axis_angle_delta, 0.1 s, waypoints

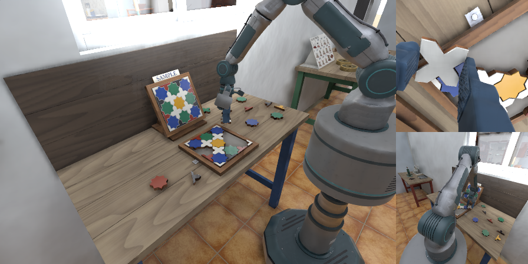R 419 363 78, -16 8 -98, -87 46 18, 49. Base. Camera -362 837 611, 77 -32 -55, -40 -91 -4

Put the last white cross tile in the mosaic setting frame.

position: -5.5 2.4 0.0; rotation: -0.13 0.40 -0.90 1.1; gripper: 4.0
base: 0.0 -0.1 0.0
